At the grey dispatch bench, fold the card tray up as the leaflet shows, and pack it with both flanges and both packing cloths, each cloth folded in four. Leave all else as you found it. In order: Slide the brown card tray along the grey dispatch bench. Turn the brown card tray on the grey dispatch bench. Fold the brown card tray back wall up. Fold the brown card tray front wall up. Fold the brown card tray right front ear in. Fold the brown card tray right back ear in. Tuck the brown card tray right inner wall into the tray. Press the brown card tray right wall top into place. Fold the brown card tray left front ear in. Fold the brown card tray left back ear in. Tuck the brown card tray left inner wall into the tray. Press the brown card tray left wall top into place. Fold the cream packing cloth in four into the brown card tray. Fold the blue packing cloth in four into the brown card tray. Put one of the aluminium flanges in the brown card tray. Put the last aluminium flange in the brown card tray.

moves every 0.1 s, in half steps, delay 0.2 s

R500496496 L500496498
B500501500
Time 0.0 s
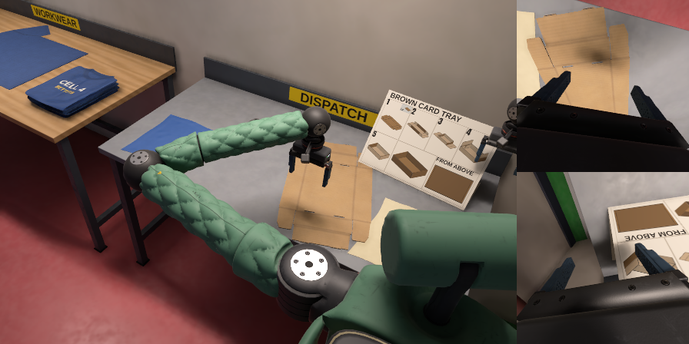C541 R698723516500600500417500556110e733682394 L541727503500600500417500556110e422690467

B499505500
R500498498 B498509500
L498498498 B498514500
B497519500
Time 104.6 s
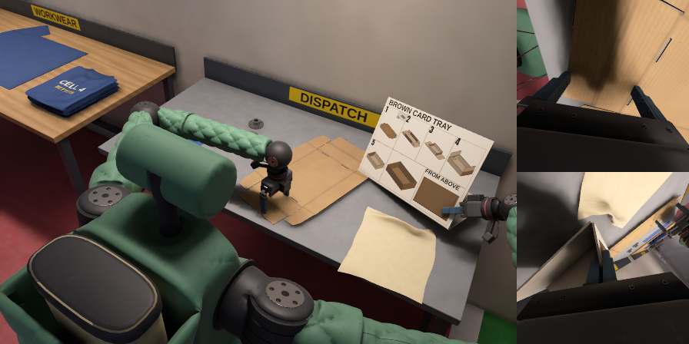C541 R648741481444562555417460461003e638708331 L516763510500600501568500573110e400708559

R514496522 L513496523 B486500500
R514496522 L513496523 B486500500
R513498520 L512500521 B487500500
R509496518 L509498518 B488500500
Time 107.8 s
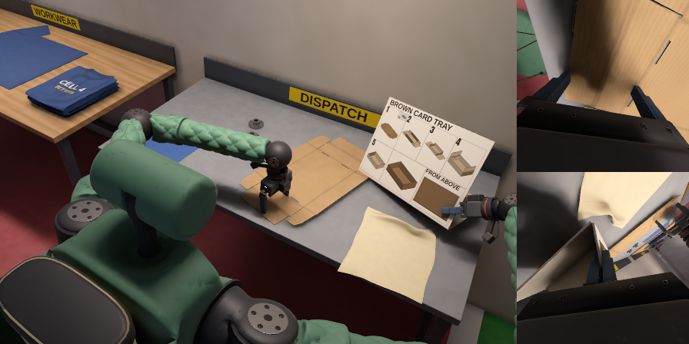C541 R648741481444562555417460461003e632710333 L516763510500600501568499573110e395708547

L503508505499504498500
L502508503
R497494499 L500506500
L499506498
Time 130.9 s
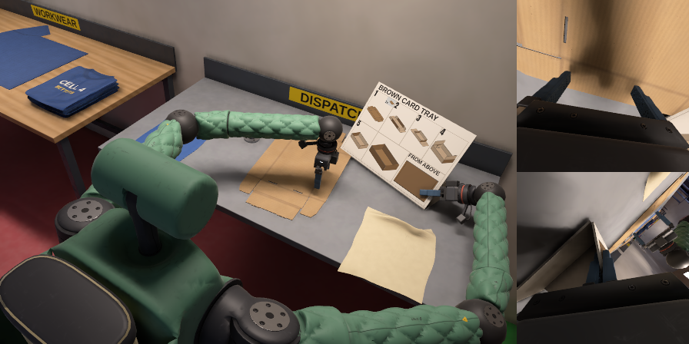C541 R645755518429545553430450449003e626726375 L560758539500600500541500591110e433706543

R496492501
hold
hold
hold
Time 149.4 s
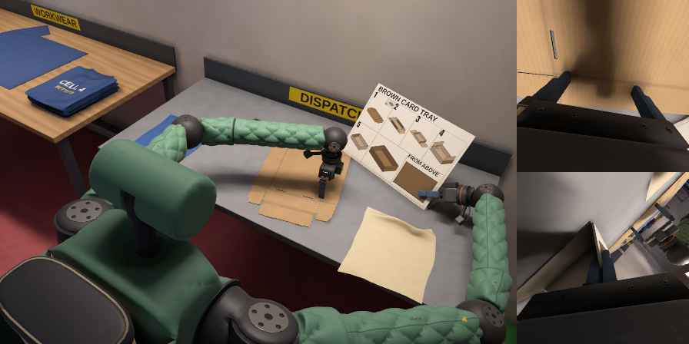C541 R645757518429545555429450450003e626726375 L565766534501600500543500590109e438709541

R490498499503498501500 L502518496
R490498499 L502518496498496501500
R490498499 L504518495
R490496499 L504518495500494500500
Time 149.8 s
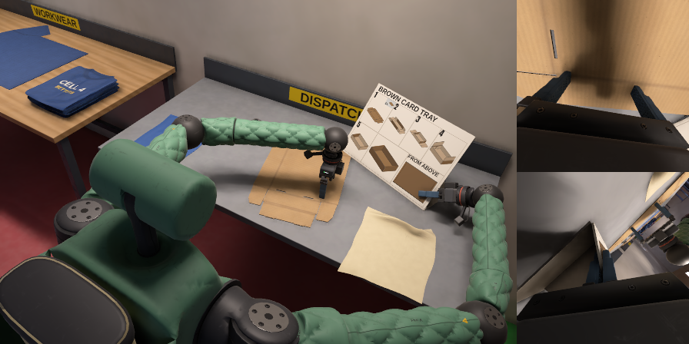C541 R644757518430545555429450450003e627726374 L565766534500600500542499591110e439709541

R488496501 L504518495
L504518495
R488496501506498501500 L504518495499496498500
R488496501 L506518494
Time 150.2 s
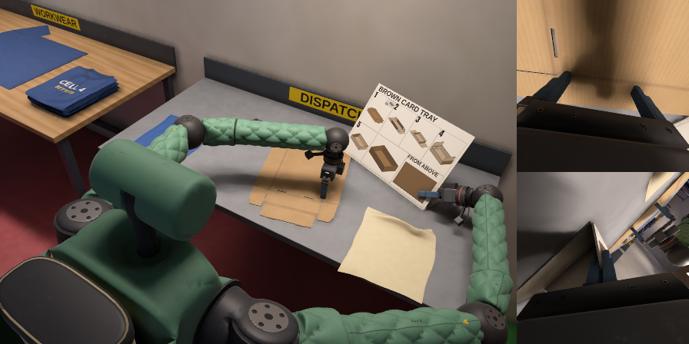C541 R644757518430545555429450450003e627726373 L566766534500600501540499592110e439709541

R488496501 L506518494500496500500
L506518494500496500500
R487498502 L504520495499496498500
L504520495499496498500
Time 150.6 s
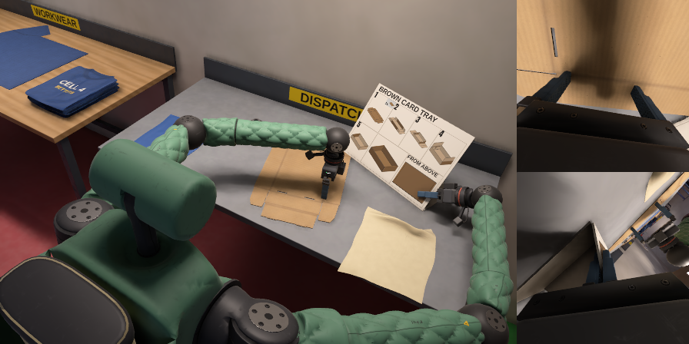C541 R644757517430545556429450451003e627726372 L567766534500600501539500592110e440709540

R487496502 L504520495500496500500
L506518494500496500500
R487496502504498502500 L506520494499496498500
L506520494499494498500
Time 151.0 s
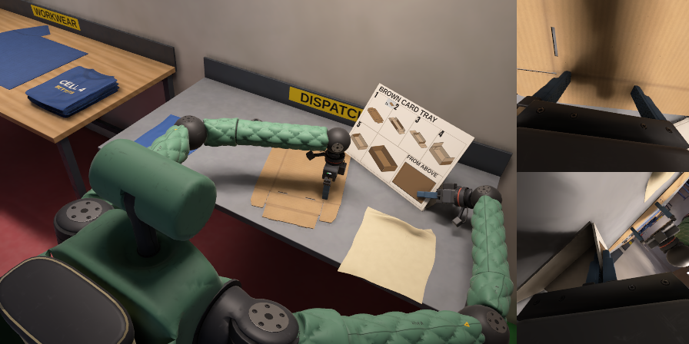C541 R643757517431545556428451451003e627726371 L567766533500600501537499593110e441710540

R485496503 L506520494
L506520494
R487498502 L506520494500496500500
R487498502 L506520494
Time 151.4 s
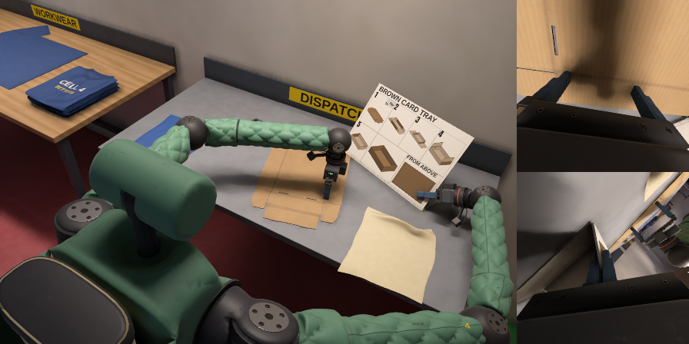C541 R643757517431545557428450452003e627727371 L568766533500600501535499594110e441710540

R487498502 L507520493499496498500
R485498503503496501500 L507520493499496498500
L506520494499496498500
R485496503 L506520494499496498500
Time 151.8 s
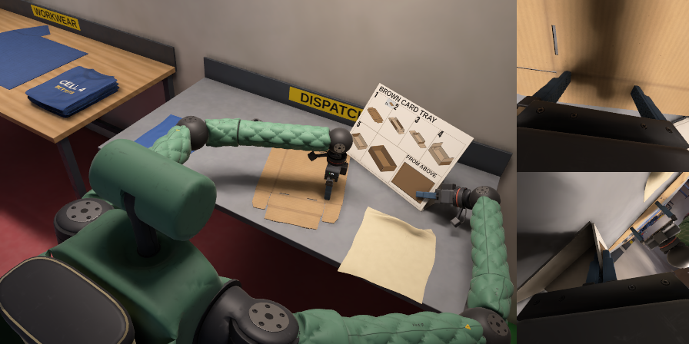C541 R642757517431545557428450452003e627727370 L569765533500600501534500594110e442710540

L506520494
R487498502 L507520493500496500500
R487498502 L507520493500496500500
R487498502 L506520494499496498500
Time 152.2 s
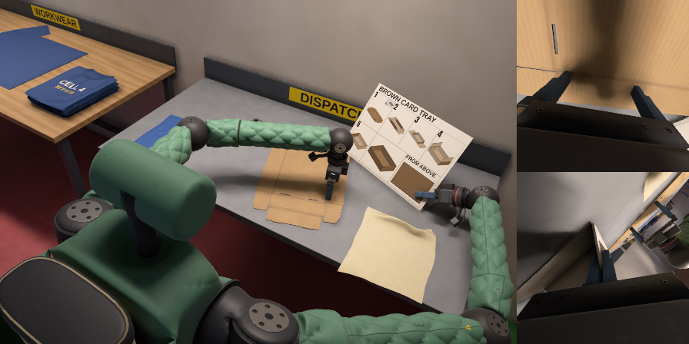C541 R641756517431545557428450452003e627727370 L569765533500600500532500595110e443710539

R485496503504496502500 L506520494499496498500
L506520494
R487498502 L506520494499496498500
R487498502506496501500 L506520494
